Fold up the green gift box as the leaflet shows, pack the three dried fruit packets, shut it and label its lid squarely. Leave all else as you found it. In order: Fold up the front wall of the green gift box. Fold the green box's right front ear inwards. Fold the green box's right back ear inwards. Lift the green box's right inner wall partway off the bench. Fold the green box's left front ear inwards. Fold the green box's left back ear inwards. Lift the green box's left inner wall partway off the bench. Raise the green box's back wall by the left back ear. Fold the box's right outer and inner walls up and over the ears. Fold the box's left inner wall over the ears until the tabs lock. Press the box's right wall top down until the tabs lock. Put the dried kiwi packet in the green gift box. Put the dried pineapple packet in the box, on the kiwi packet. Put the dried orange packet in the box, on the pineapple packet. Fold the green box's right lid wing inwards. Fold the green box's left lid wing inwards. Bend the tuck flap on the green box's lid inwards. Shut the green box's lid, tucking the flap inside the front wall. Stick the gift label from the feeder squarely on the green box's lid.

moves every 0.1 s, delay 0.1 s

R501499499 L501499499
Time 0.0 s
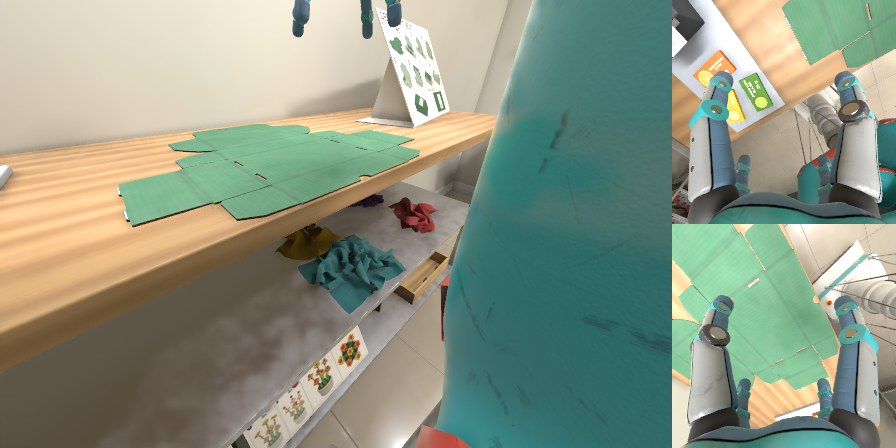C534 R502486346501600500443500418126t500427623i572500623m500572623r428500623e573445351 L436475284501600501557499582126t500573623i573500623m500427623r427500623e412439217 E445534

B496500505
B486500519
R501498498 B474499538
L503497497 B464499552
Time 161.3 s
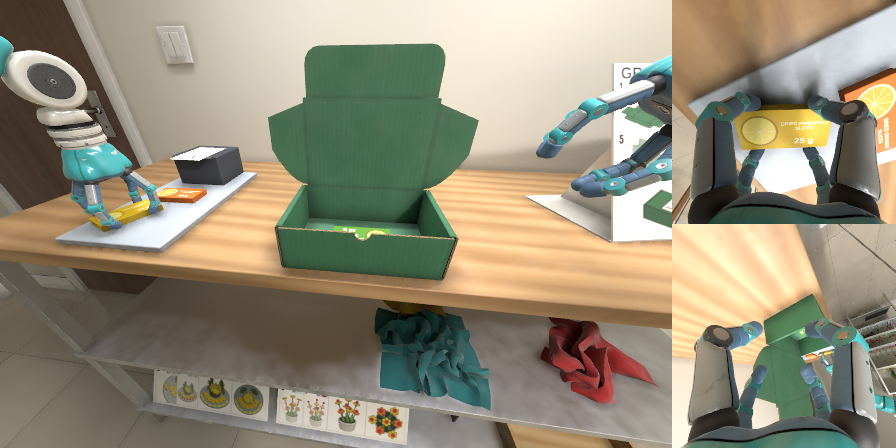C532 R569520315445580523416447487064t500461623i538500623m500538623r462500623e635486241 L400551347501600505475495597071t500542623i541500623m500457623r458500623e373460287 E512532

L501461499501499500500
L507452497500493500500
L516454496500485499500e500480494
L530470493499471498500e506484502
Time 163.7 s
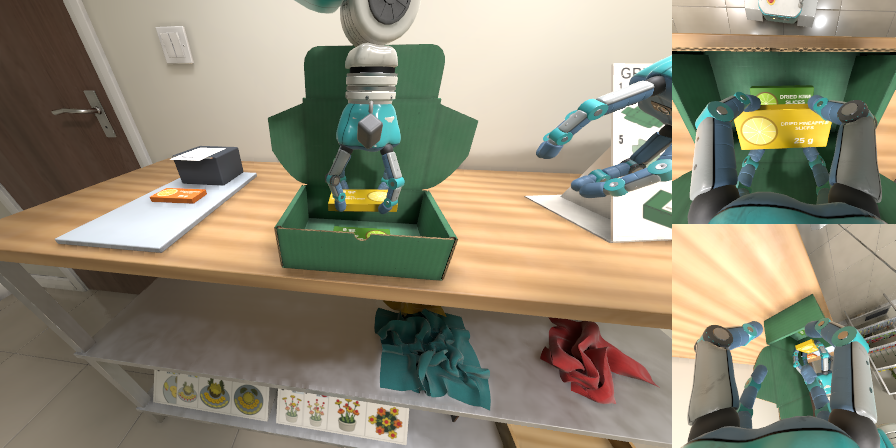C532 R569520315445581523416447487064t500461623i538500623m500538623r462500623e635486241 L512540328499600499422499438071t500542623i541500623m500457623r458500623e448460311 E512532

L499526499i485503498r516503498
L499514499i485503498r516503498
Li485503498r516503498
Li485503497r516503497
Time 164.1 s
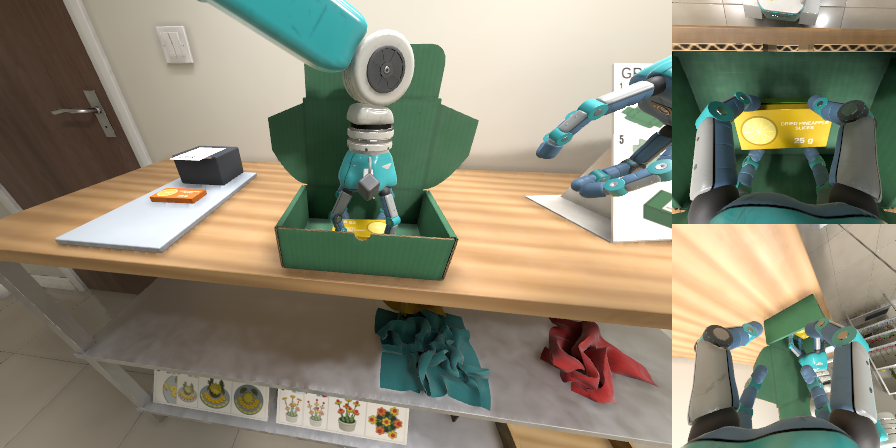C532 R569520315445581523416447487064t500461623i538500623m500538623r462500623e635487241 L512550328500600499422499438071t500542623i541500623m500457623r458500623e449465311 E512532

Li485503497r516503497
Lt500490499i486503498m499515498r514503498
Lt500495499i494501499m500507499r506501499
Lt500501500i501500500m500499500r499500500
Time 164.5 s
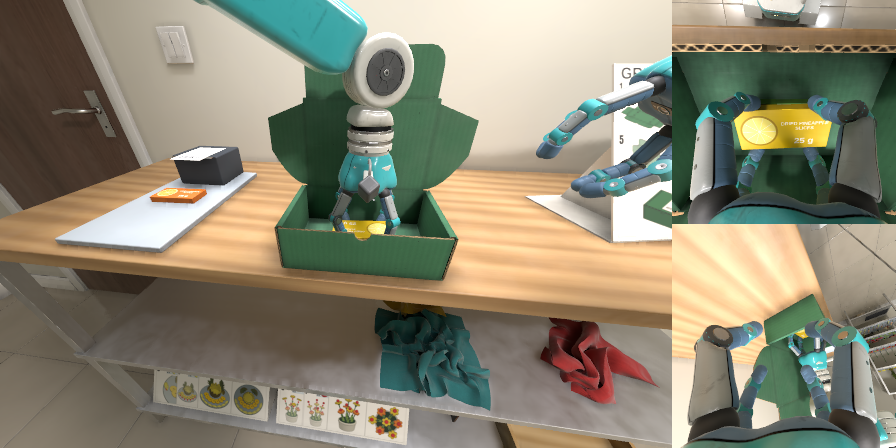C532 R569520315445580523416447487064t500461623i538500623m500538623r462500623e635487241 L512550328500600500422499438072t500542623i541500623m500457623r458500623e449465311 E512532

Lt500502500i502500500m500498500r498500500
Lt500503500i503500500m500498500r498500500
Lt500504500i503500500m500497500r497500500
Lt500509500i509500500m500492500r492500500
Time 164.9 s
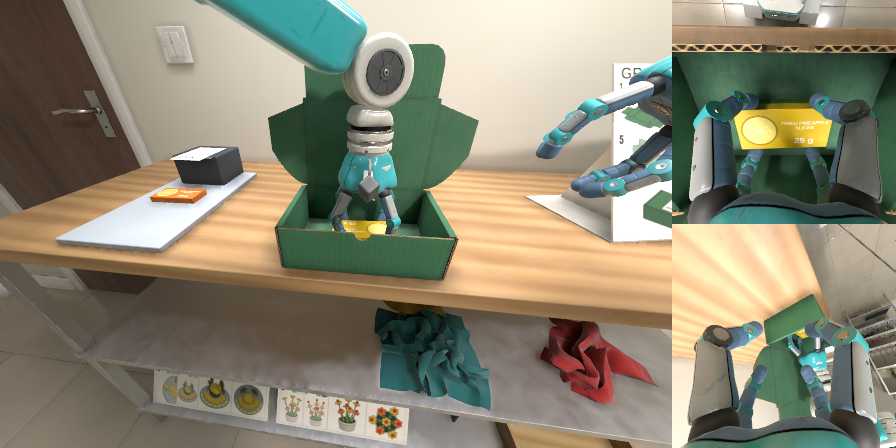C532 R569520315445580523416447487064t500461623i538500623m500538623r462500623e635487241 L512550328500600500422500438077t500545623i545500623m500454623r455500623e449465311 E512532

Li509500500m500492500r492500500
Lt500504500i506500500m500495500r495500500
Lm500499500
hold
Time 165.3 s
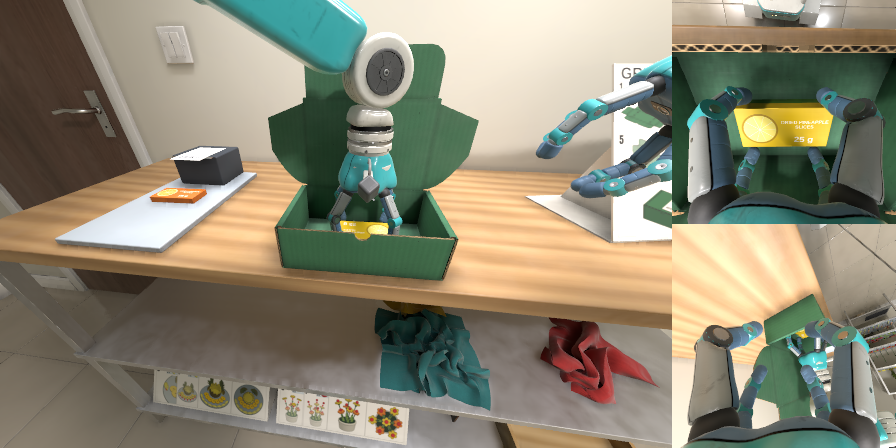C532 R569520315445580523416447487064t500461623i538500623m500538623r462500623e635487241 L512550328500600500422500438092t500553623i553500623m500447623r448500623e449465311 E512532

L500480499e499485499
L500455500
L496449500
L489459499
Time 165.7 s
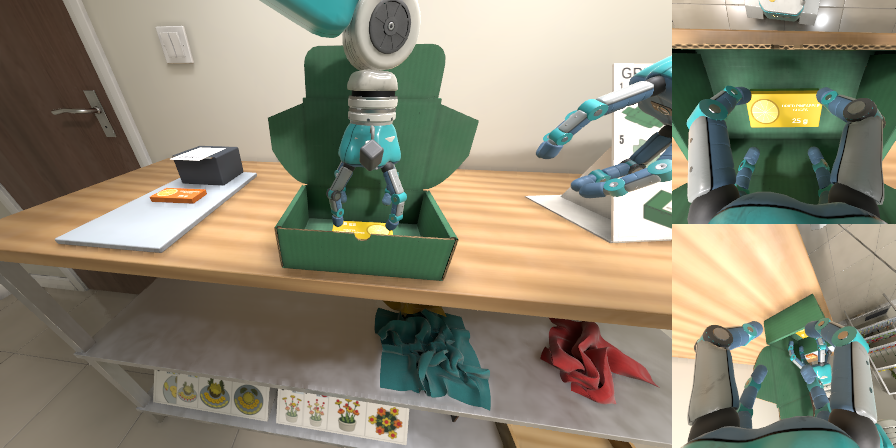C532 R569520315445580523416447487064t500461623i538500623m500538623r462500623e635487241 L512536328500600500422500438092t500553623i553500623m500447623r448500623e446455310 E512532

L475473501
L460486503e462483500
R499498499 L447492504
L440494504
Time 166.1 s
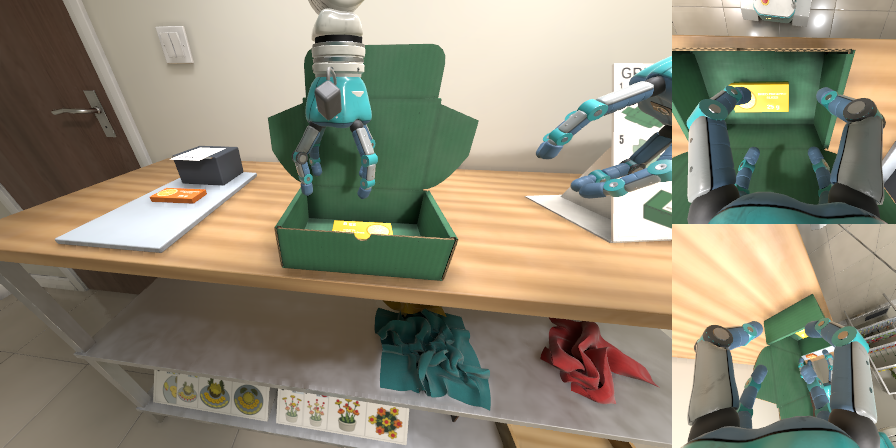C532 R569520315445580523416447487064t500461623i538500623m500538623r462500623e635487241 L496528330500600500422500438092t500553623i553500623m500447623r448500623e431448310 E512532

L438495504
L437495504e447492488
L438495506e449493484
L440496510e453496482
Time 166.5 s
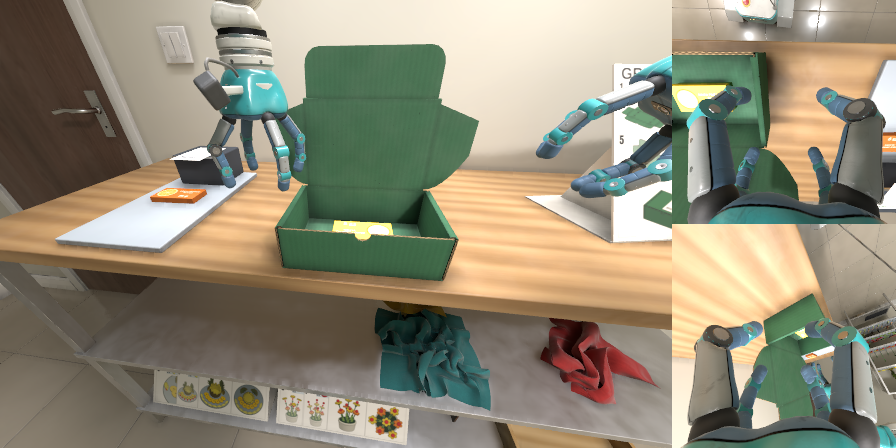C532 R569520315445580523416447487064t500461623i538500623m500538623r462500623e635487241 L468526333500600500422500438092t500553623i553500623m500447623r448500623e407445305 E512532

L441499515501500500500
L443500521
L444502526501500501500
L445503529502499501500
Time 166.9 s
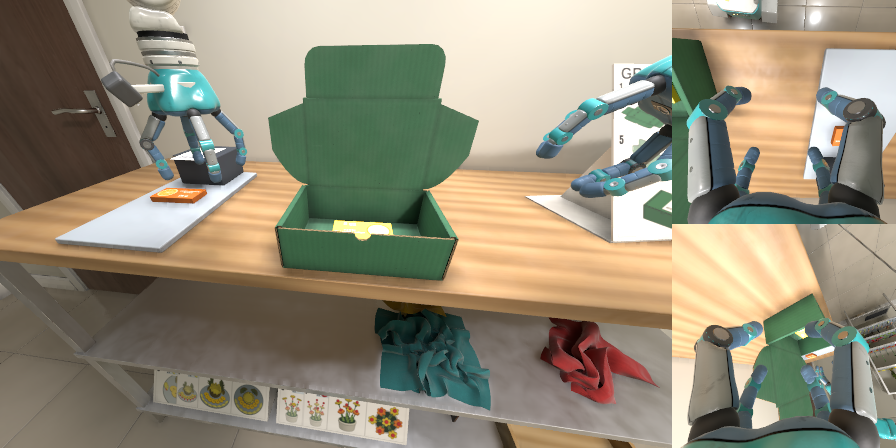C532 R569520314445580523416447487064t500461623i538500623m500538623r462500623e635487241 L443527342500600501422501438092t500553623i553500623m500447623r448500623e391447298 E512532

L446503530502499500500e483505490
L446503530502500500500
L446503531503500500500
L446503530
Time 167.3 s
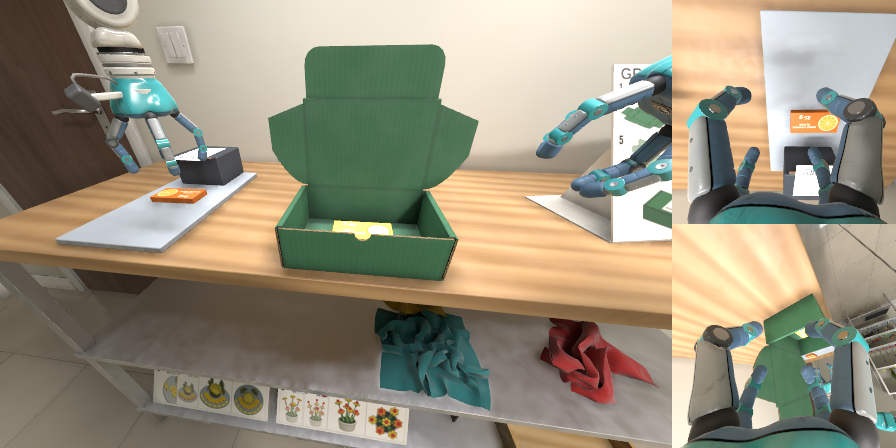C532 R569520315445580523416447487064t500461623i538500623m500538623r462500623e635487241 L420529356501600504422504437092t500553623i553500623m500447623r448500623e384451295 E512532

L462502521
L485500508501500501500
hold
hold
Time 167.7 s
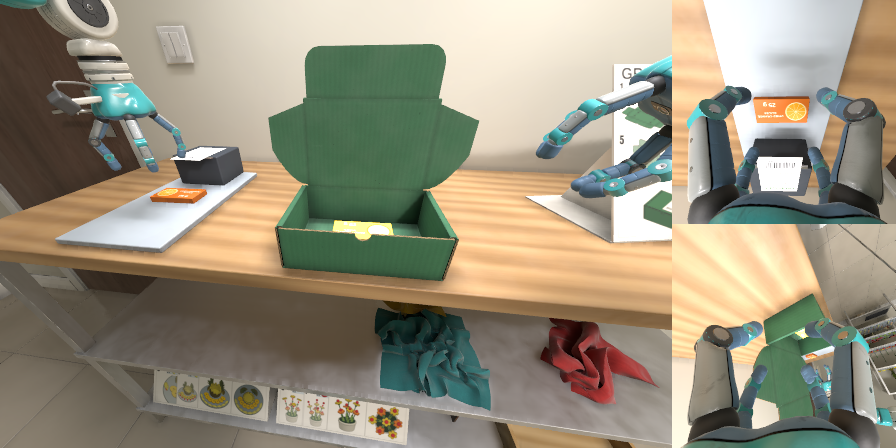C532 R569520314445580523416447487064t500461623i538500623m500538623r462500623e635487241 L410530362501600506422504437092t500553623i553500623m500447623r448500623e383453295 E512532

L502518502
L503536506e511517512
L504539509
L504531510
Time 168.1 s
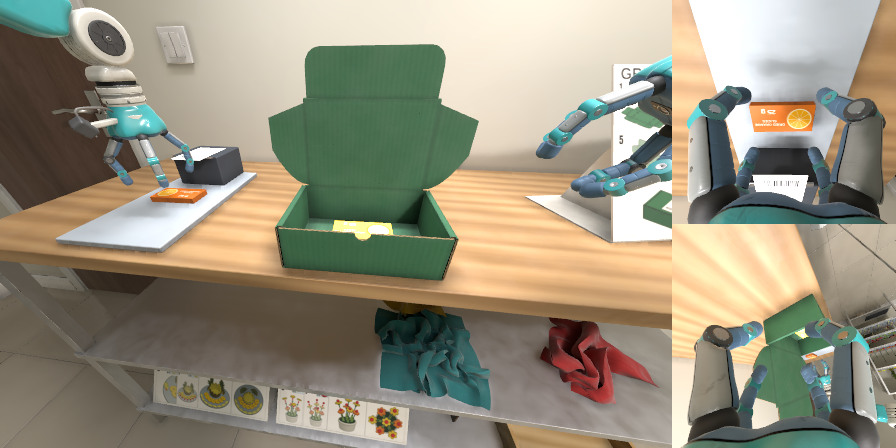C532 R569520314445581523416447487064t500461623i538500623m500538623r462500623e635486241 L411540364501600505422504437092t500553623i553500623m500447623r448500623e386457297 E512532

L502522511
L501515512
L501512508
L501511503
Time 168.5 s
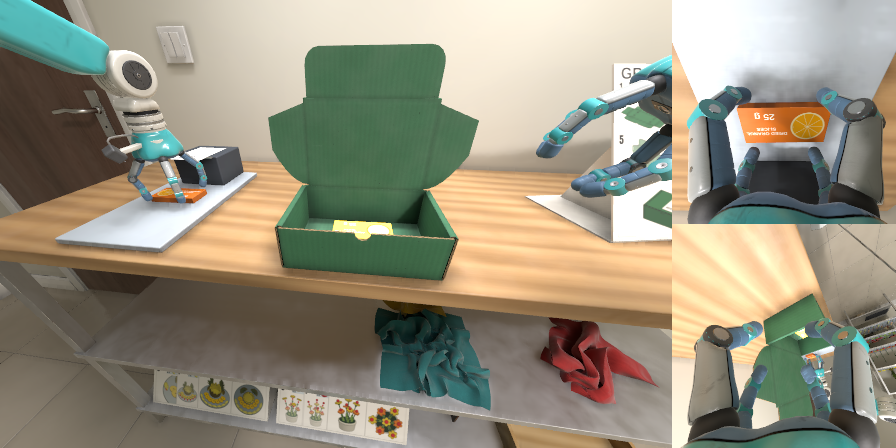C532 R569520314445581523416447487064t500461623i538500623m500538623r462500623e635486241 L412550369501600505422504437092t500553623i553500623m500447623r448500623e391466302 E512532

L500506500
hold
hold
L499501499t500495500i495500500m500505500r504500500
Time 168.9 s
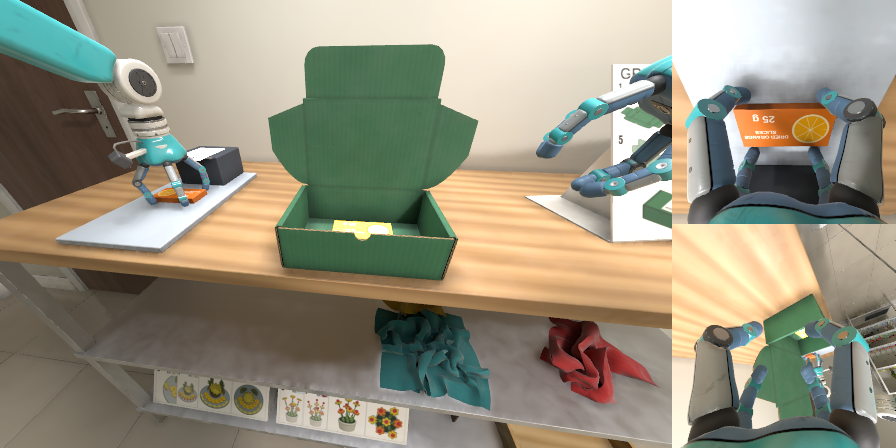C532 R569520315445580523416447487064t500461623i538500623m500538623r462500623e635486241 L412552370501600505422504437092t500553623i553500623m500447623r448500623e393468303 E512532

L499500499t500487500i487500500m500512500r512500500
Lm500512500r512500500
Li487500501m500510500r510500500
L499499499t500508500i499500501m500499500r499500500
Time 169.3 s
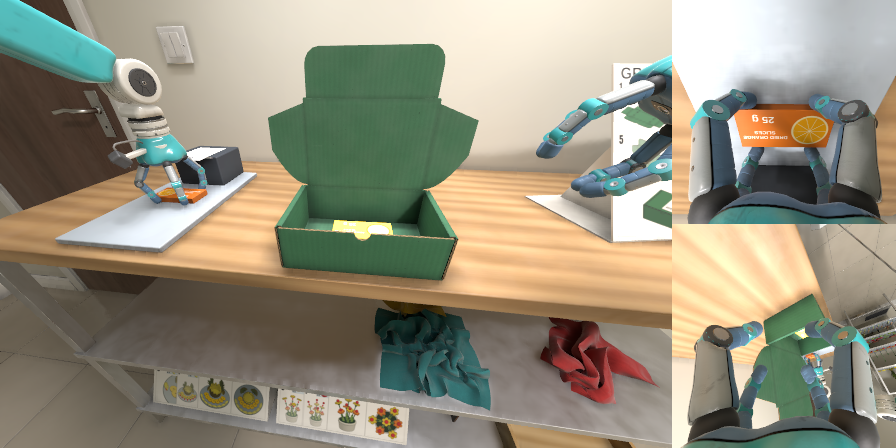C532 R569520314445580523416447487064t500461623i538500623m500538623r462500623e635486241 L412552370501600505422504437073t500543623i545500622m500456623r456500623e393468303 E512532

Lt500496499i494500500m500506499r507500499
Lt500489499i487500499m500512498r513500498
Lt500485498i481500497m500519497r519500497
Li480500497m500518497
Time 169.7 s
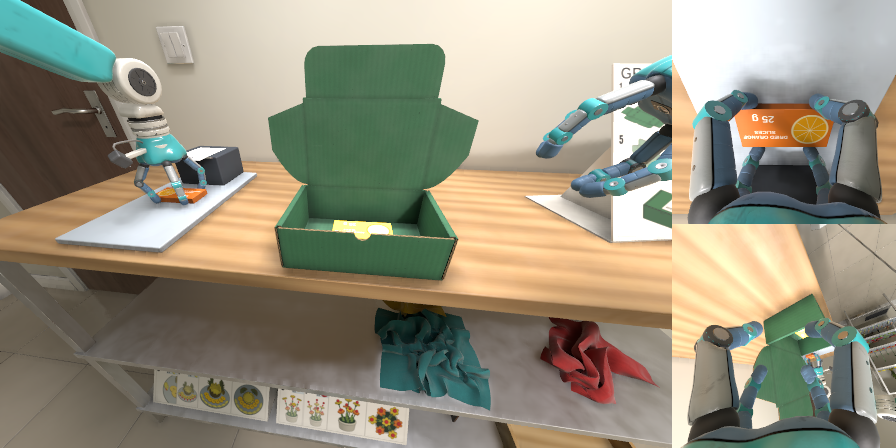C532 R569520315445580523416447487064t500461623i538500623m500538623r462500623e635486241 L412551370501600505422504437071t500543623i544500623m500458623r458500623e393468303 E512532

hold
Li482500497
L499497498
L498486490
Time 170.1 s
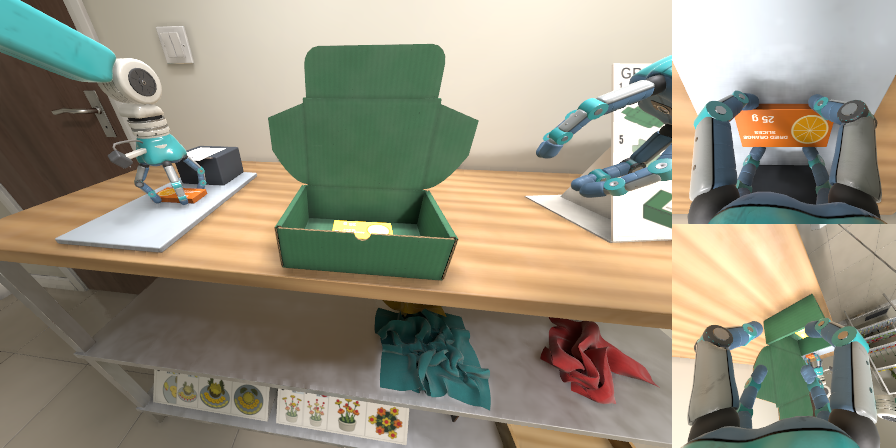C532 R569520314445580523416447487064t500461623i538500623m500538623r462500623e635486241 L412551369501600505422504437070t500543623i543500623m500459623r458500623e392467303 E512532

L497471481501499500500e480473485
L499459471e475464478
L504455465e475464474
L519464465498500500500
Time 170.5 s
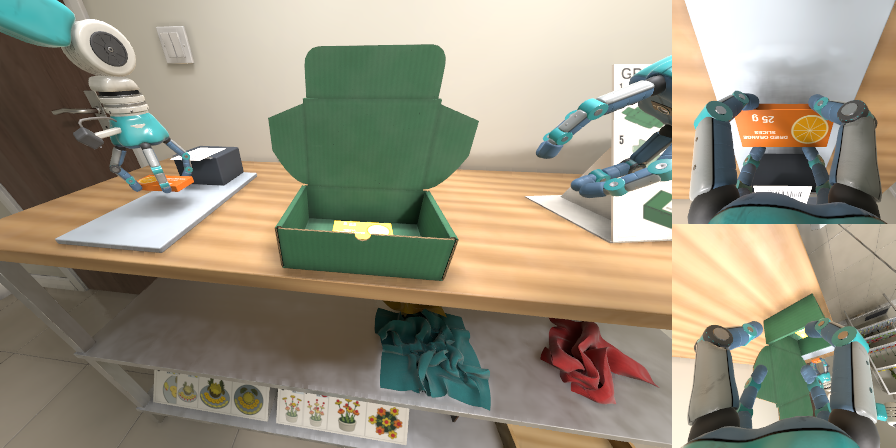C532 R569520315445580523416447487064t500461623i538500623m500538623r462500623e635487241 L412536358501600507423505437070t500543623i543500623m500459623r458500623e382454294 E512532

L535476468
L549485472498501500500
L557490473497501500500
L560493474497501500500e525491516
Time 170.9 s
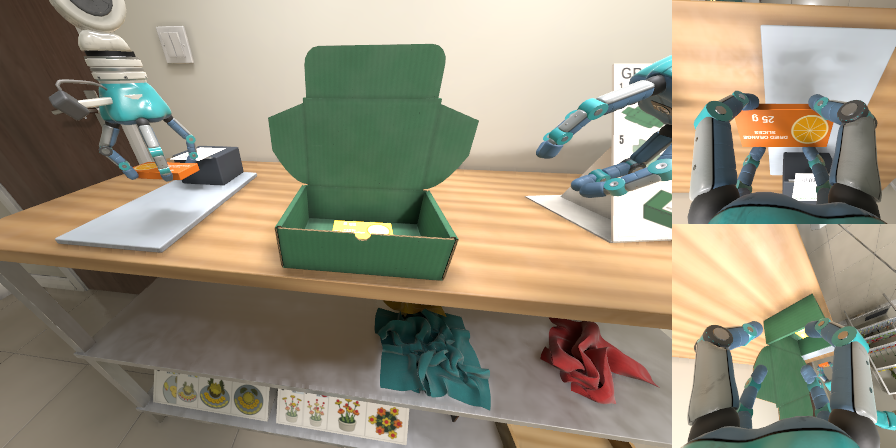C532 R569520315445581523416447487064t500461623i538500623m500538623r462500623e635486241 L431529345500600504422502437070t500543623i543500623m500459623r458500623e385448294 E512532

L560494474498501500500e529491517
L560494476498500500500e532494518
L560495479498500499500e537497519
L562498485e544499520
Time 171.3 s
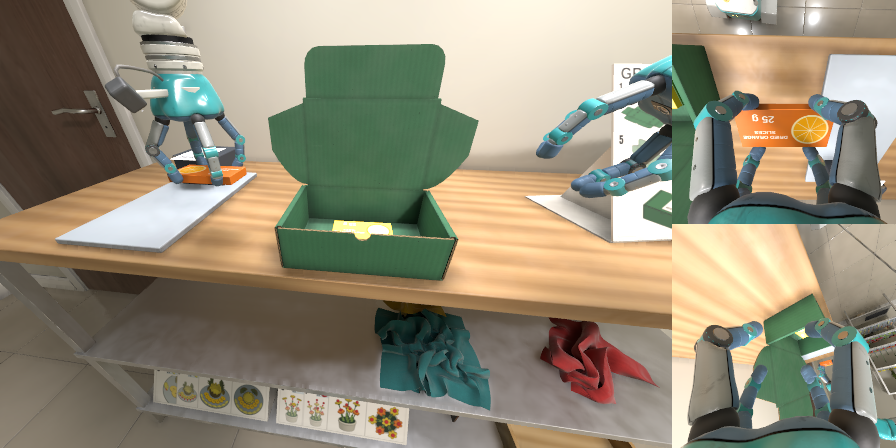C532 R569520315445581523416447487064t500461623i538500623m500538623r462500623e635486241 L458527335500600501422500438070t500543623i543500623m500459623r458500623e399445302 E512532

L563501489e549502519
L564502492e553506517
L564502494e555507513
L564502494e558508509
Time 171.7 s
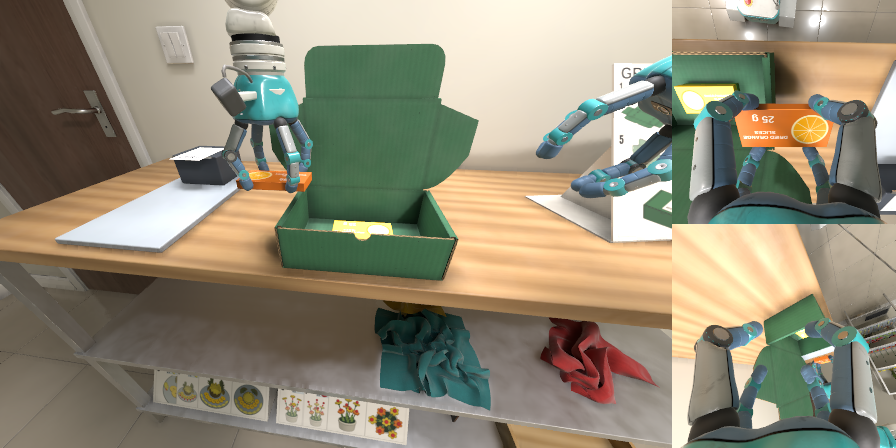C532 R569520314445581523416447487064t500461623i538500623m500538623r462500623e635486241 L486529331500600500422500438070t500543623i543500623m500459623r458500623e422447309 E512532

L563503494
L554508494
L543515495
L525526497i482499497m501517497r516499497
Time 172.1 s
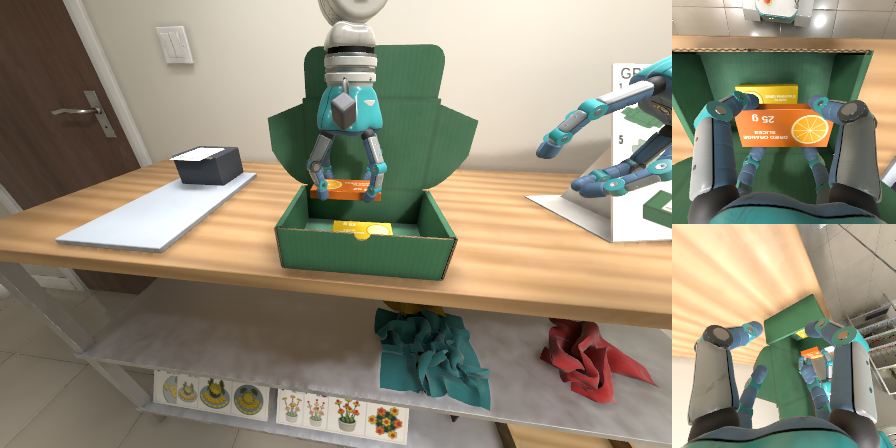C532 R569520314445581523416447487064t500461623i538500623m500538623r462500623e635486241 L510533328500600500422500438070t500543623i543500623m500459623r458500623e444454310 E512532

L510534499i482499497m501517497r516499497e516523501
L501530500i482499497m501517497r516499497e509518501
L499521499i482499497m501517497r516499497e504511500
L499510498i482499497m501517497r516499497e502508501
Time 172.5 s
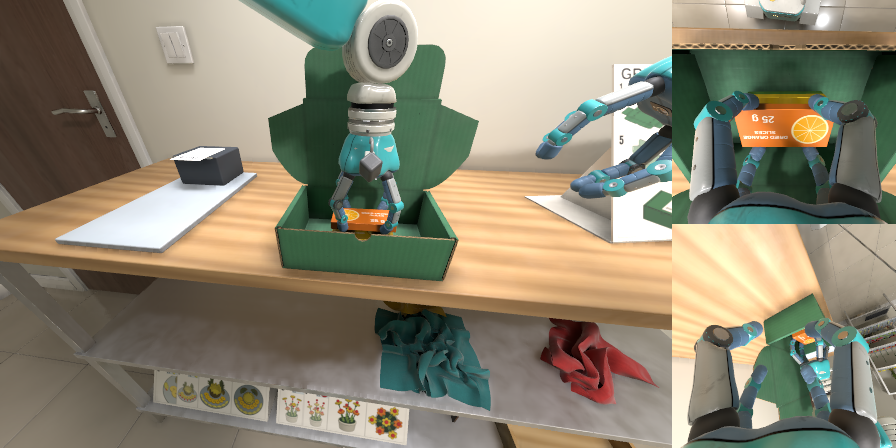C532 R569520314445581523416447487064t500461623i538500623m500538623r462500623e635486241 L512545328500600500422500438070t500543623i543500623m500459623r458500623e449461311 E512532

L500501499i482498497m501517497r516498497e500501500
Li482498497m501517497r516498497e502499500
Li482498497m501517497r516498497
R500499501500500501500 Lt500491499i486499498m501513498r512499498
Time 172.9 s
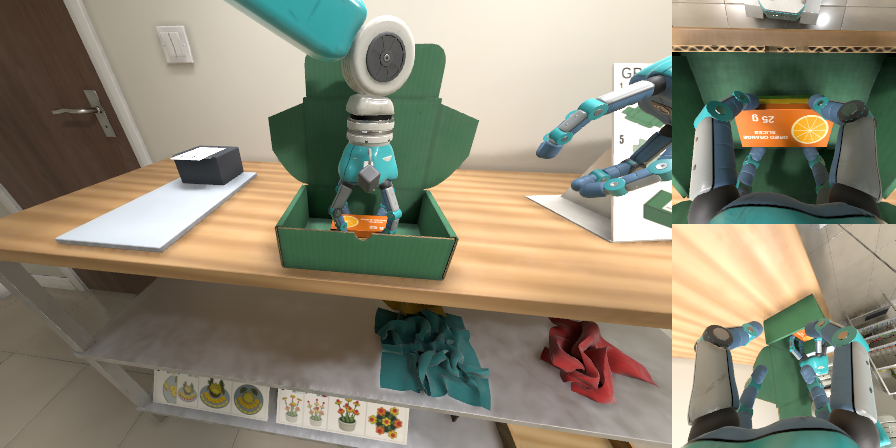C532 R569520315445580523416447487064t500461623i538500623m500538623r462500623e635486241 L512547328500600500422500438070t500543623i543500623m500459623r458500623e449462311 E512532

R500502510502500505500 Lt500497500i495500500m500504500r504500500
R500503521505500510500 Lt500501500i501500500m500499500r499500500
R500504525505501512500 Lt500502500i502500500m500498500r498500500
R500504526505501512500 Lt500503500i503500500m500497500r497500500
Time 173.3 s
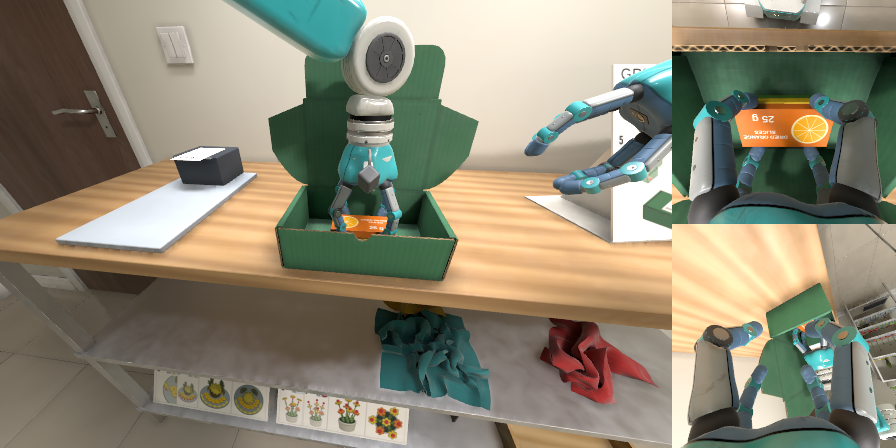C532 R568522322436572527423437485064t500461623i538500623m500538623r462500623e632492242 L512547328500600500422500438075t500545623i545500623m500457623r456500623e449462311 E512532

R500503525506501512500 Lt500504500i504500500m500496500r496500500
R500503525506501512500 Lt500512500i512500500m500487500r487500500
R500504525506501511500 Lt500510500
R499504526506501511500 L498499499i507500500r492500500
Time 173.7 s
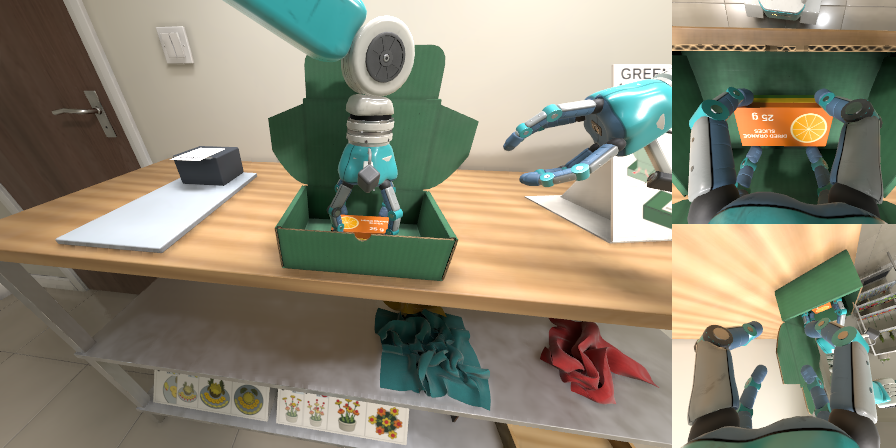C532 R568524334425557533436426480064t500461623i538500623m500538623r462500623e626501247 L512547328500600500422500438095t500555623i555500623m500446623r446500623e449462311 E512532

R499504526506500512500 L491499500500501500500i502500500
R500503526505500512500 L484499500m500499500
R500503526505501512500e479509517 L483500500
R499503525505501511500 L486502500
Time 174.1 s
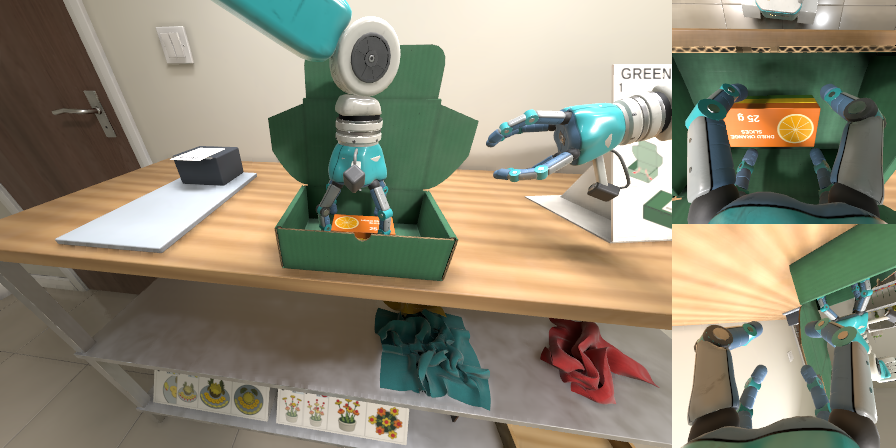C532 R568525346416539537450417473064t500461623i538500623m500538623r462500623e617506254 L507547329501600500421500438100t500557623i557500623m500443623r444500623e444461311 E512532

R496504522504501510500 L492508500
R490503519503500508500 L497512500
R483502514500499506500 L499513499
R477500509497498504500 L500512499
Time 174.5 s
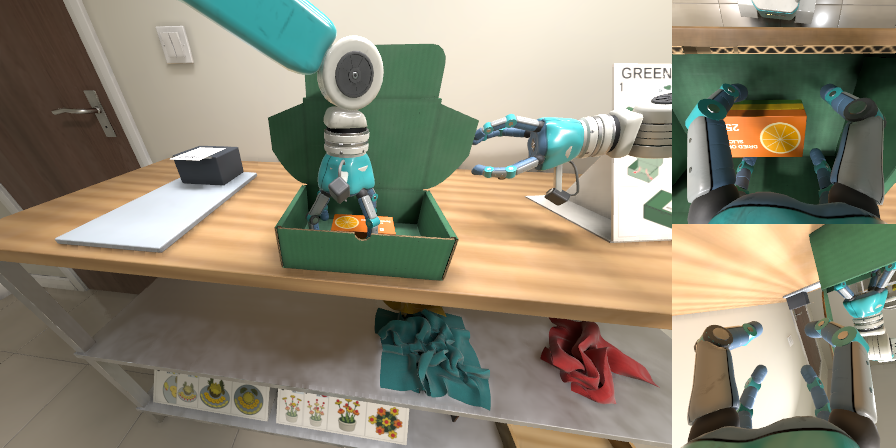C532 R564527355411526538461413470064t500461623i538500623m500538623r462500623e606507262 L505552329500600500421500438100t500557623i557500623m500443623r444500623e443464312 E512532

R475500507496497502500 L500511499
R475500505496496501500 L499509499
R481499494499494500500 L499507499
R489498484503491499500 L499507499500500501500
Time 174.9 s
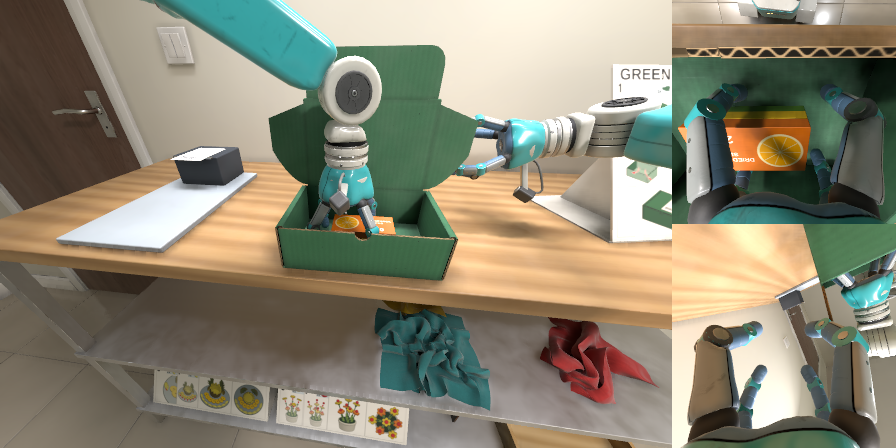C532 R554527356408526531465411472064t500461623i538500623m500538623r462500623e600506267 L505554329501600500421501438100t500557623i557500623m500443623r443500623e444466312 E512532

R492496478506488499500
R490495478508488498500
R489493478512489497500i502500500
R488493479515489497500i504500500e509505492 Lt500499500i499500501
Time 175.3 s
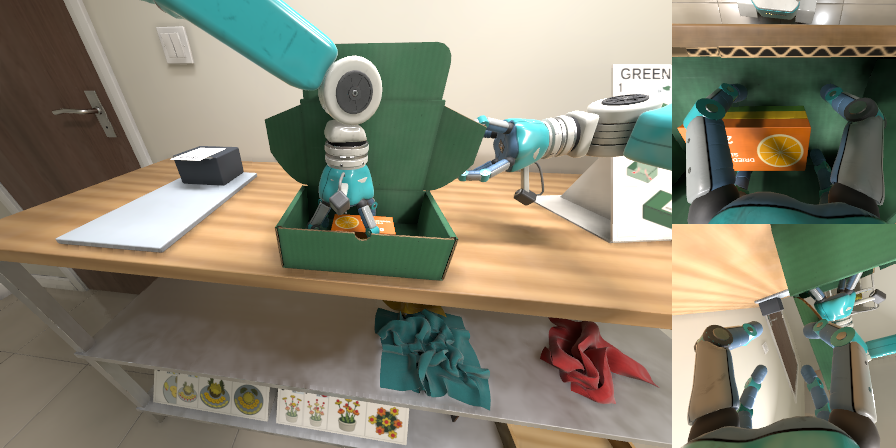C532 R549526346405526518469417454064t500461623i536500623m500538623r462500623e602509264 L505554329501600500421500438100t500557623i557500623m500443623r443500623e443466312 E512532

R485493483517490497500
R480493487517491498500i506500501
R475495492512494499500i505500501m500503501 L499507499
R473497498507498499500i502500501m500508503
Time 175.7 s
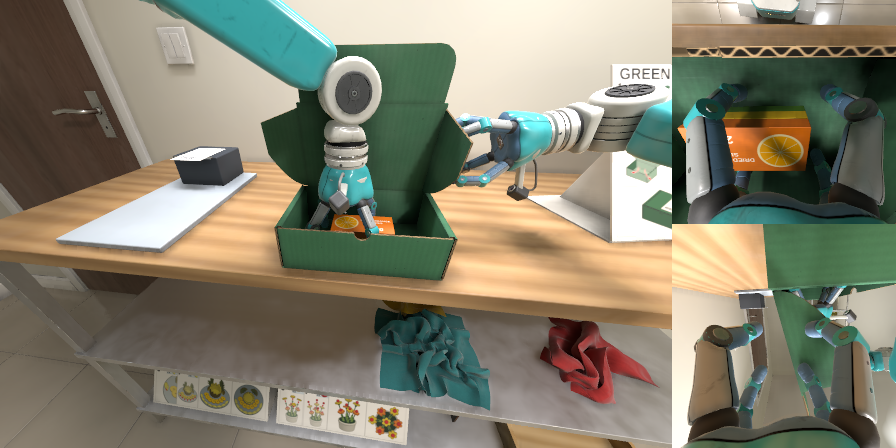C532 R543523340404526512473431433055t500461623i540500623m500530620r462500623e603511262 L505554329501600500421500438100t500557623i557500623m500443623r443500623e443466312 E512532

R479499500i499500500m500512504
Rm500512503
R499499500500500500500 Li501500501r502500501
Rm500506501
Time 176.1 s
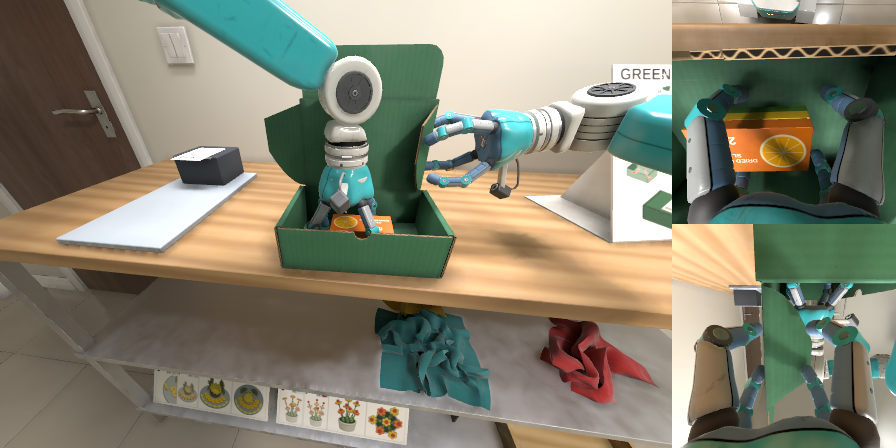C532 R538523340404526512473433431067t500461623i539500623m500541624r461500623e601512263 L505554329501600500421500438100t500557623i556500623m500443623r442500623e443466312 E512532

R499499501m500503500
Rt500504500i496500500m500498500 Li502500501r503500501
R497500502i495500500m500496499
R495502503t500501500i495500500m500495499
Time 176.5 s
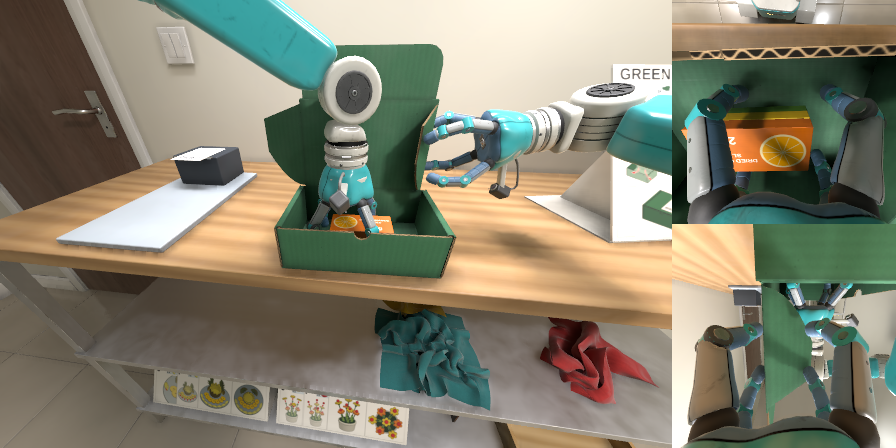C532 R538523340404526512474433431066t500463623i537500623m500543624r461500623e601512263 L505554329501600500421500438100t500557623i556500623m500443623r442500623e443466312 E512532

R494503504t500498500i495500500m500495499
R494503504i495500500m500495500 Lr504500501
R493502503i495500500m500495500 Li503500501
R493502503i495500500m500495500
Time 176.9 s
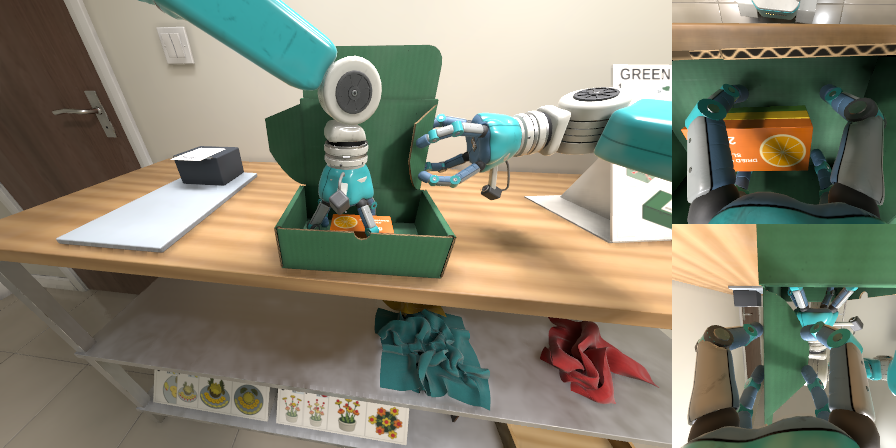C532 R535525342404526512474433431064t500461623i532500623m500539623r461500623e599512264 L505554329501600500421501438100t500556623i556500623m500443623r442500623e443466312 E512532

R494502503i495500500m500495500
R495502503i495500500m500495500
R497501503i495500500m500495500
R498501503i495500500m500495500
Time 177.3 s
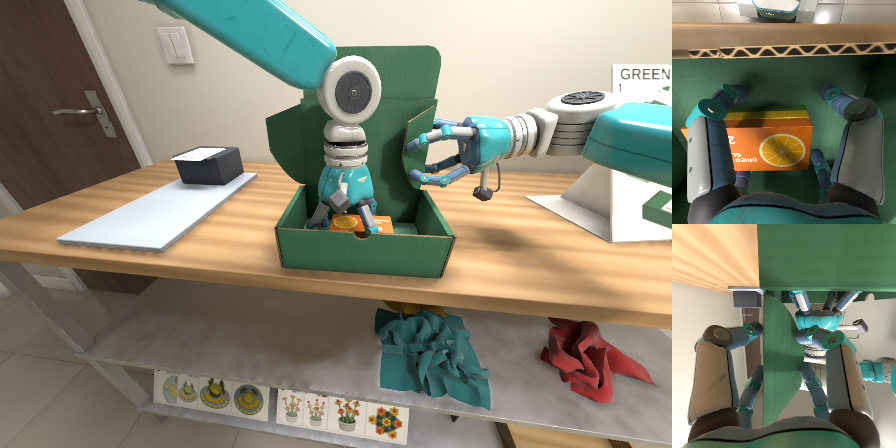C532 R533526343404526512474433431060t500461623i525500623m500535623r461500623e597512266 L505554330501600500421501438099t500556623i556500623m500443623r443500623e443466312 E512532

R499502502i495500500m500495500 Lr504500501
R500502502i499500500m500495500 Li503500500
R500502502i501500500m500495500
R500501503m500495500
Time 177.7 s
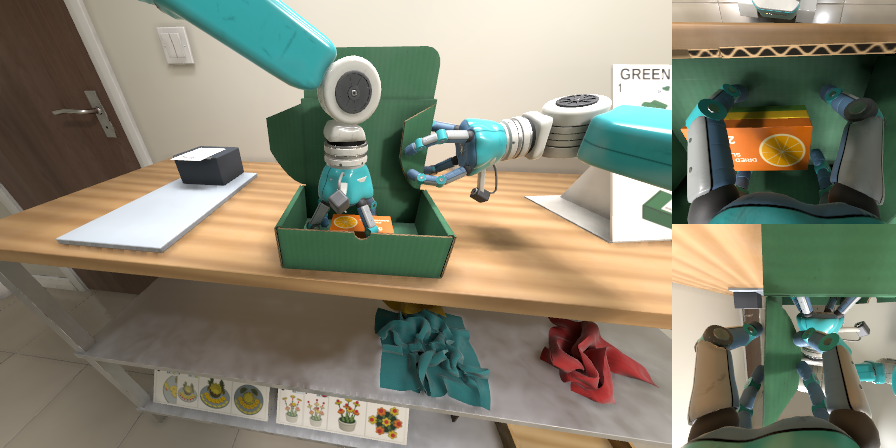C532 R533527344404526512473433431056t500461623i523500623m500530623r461500623e596512266 L505554330501600500421501438099t500556623i556500623m500443623r443500623e443466312 E512532

R500501503m500494500 Lr505500500
R499501502m500497499 Li503500501
R499501501t500506499i490500496m500490496r510500498 Li503500501
R500500501
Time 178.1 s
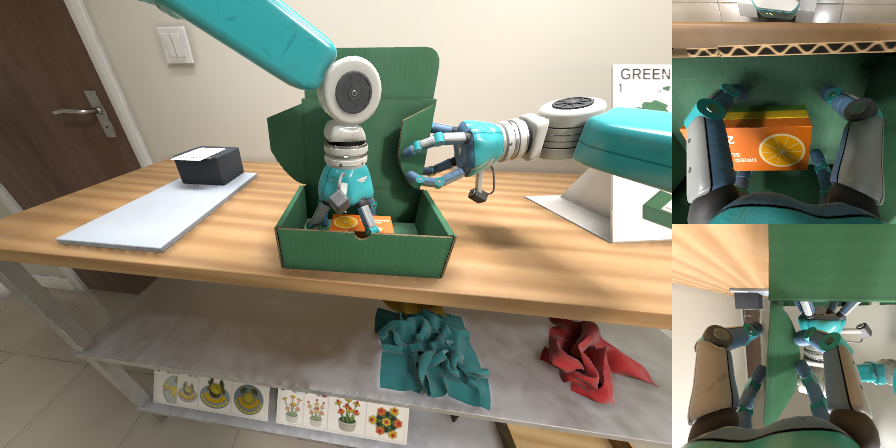C532 R532528344404526512473433431051t500463623i522500623m500527623r463500623e595511267 L505554330501600500421500438099t500556623i557500623m500443623r443500623e443466312 E512532

Ri492500497r507500499 Lt500501500r504500501
Rm500497499
Rt500502500i495500499m500498500r503500500
Rt500502500i494500498m500497499r505500499
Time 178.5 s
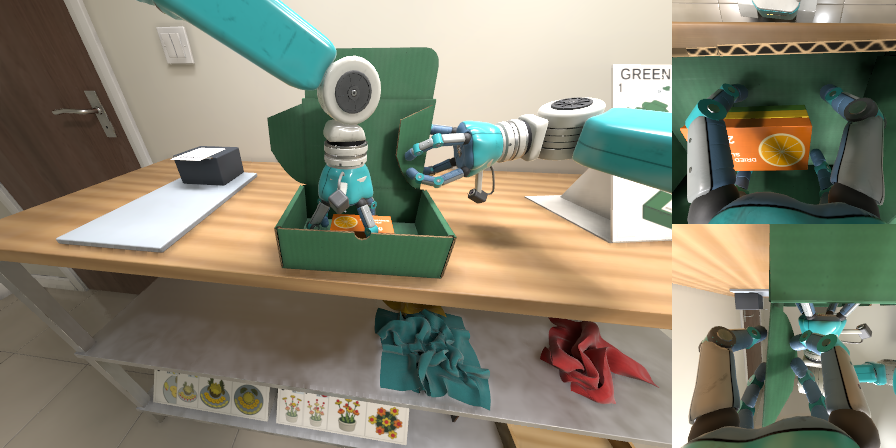C532 R532528344404526512473433431039t500467622i518500621m500520620r469500622e594511267 L505554330501600500421501438100t500557623i557500623m500443623r443500623e443466312 E512532

Rt500503500i493500497m500496499r506500499
Rt500503499i492500496m500496498r507500498
Rt500503499i492500496m500495498r507500498
Rt500503499i492500496m500495498r507500498
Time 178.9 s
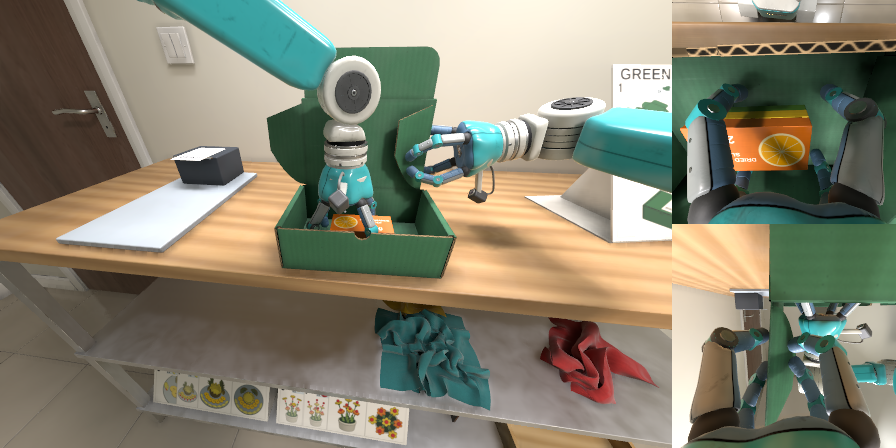C532 R532528344404526512473433431031t500471621i514500620m500515619r473500621e595511267 L505554330501600500421501438100t500557623i557500623m500443623r443500623e443466312 E512532

Rt500503499i492500496m500496498r507500497 Lr504500502
Rt500503499i492500496m500496498r508500497
Rt500503499i492500496m500496498r508500497
Rt500503499i492500496m500496498r508500497 Li504500500r504500501
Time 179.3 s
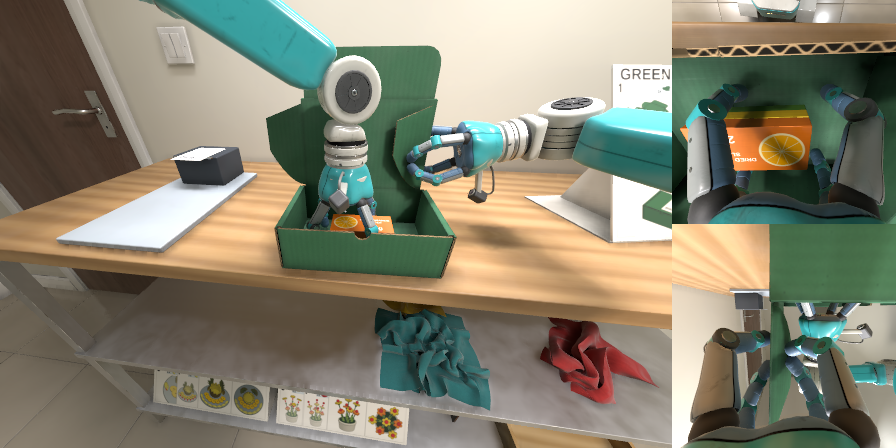C532 R532528345404526512473433431023t500474620i510500618m500511617r476500620e594511267 L505554330501600500421501438100t500557623i557500623m500443623r443500624e443466312 E512532

Rt500503499i492500495m500496498r508500497
Rt500510497i485500493m500490496r515500494
R501499501t500510497i485500493m500489496r515500494
Rt500509498i484500492m500489496r515500494 Li503500500
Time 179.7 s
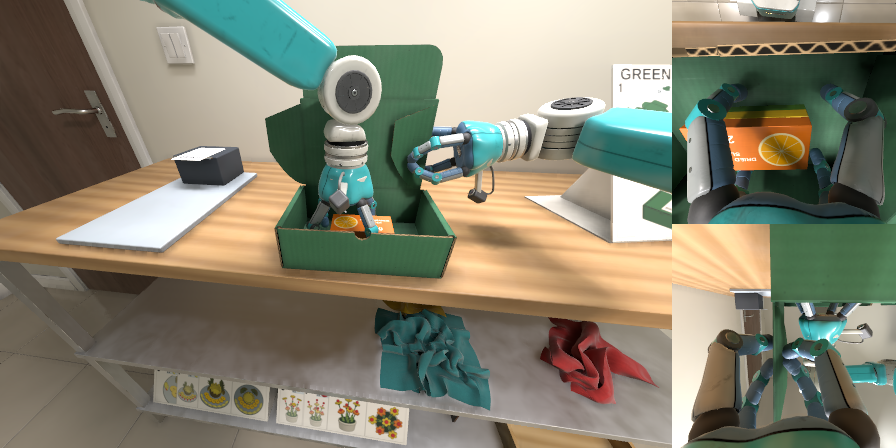C532 R532528345404526512473433431013t500481618i506500617m500507616r482500618e594511267 L505554330501600500421501438100t500557623i557500623m500443623r444500624e443466312 E512532

Rt500504498i489500494m500492496r509500496
Rt500500499i497500498m500499498r502500499 Lr503500500
Rt500497500i501500499m500502499r498500500
Rt500496500i503500499m500503499r497500499
Rt500496500i503500499r497500499
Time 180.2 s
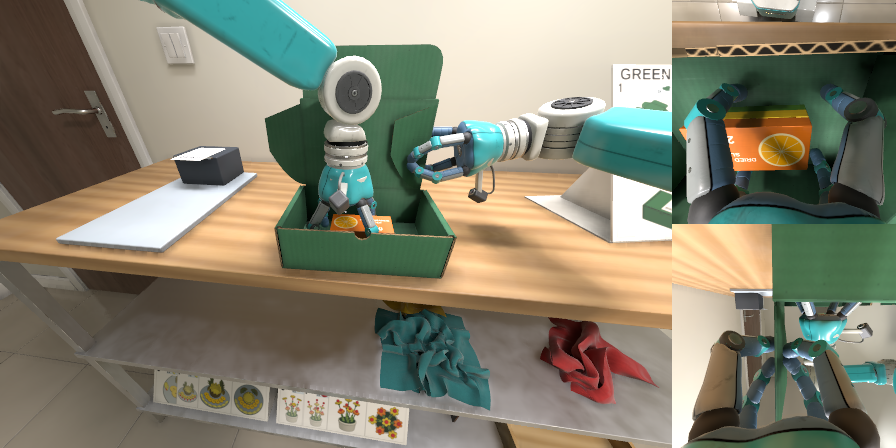C532 R533527345404526512473433431015t500480619i507500618m500508616r481500619e594511267 L505554330501600500421501438100t500557623i557500623m500443623r444500623e443466312 E512532

Rt500498500m500502500r498500500 Lt500499500
Rt500502500
Rt500503500r499500500
R501498499
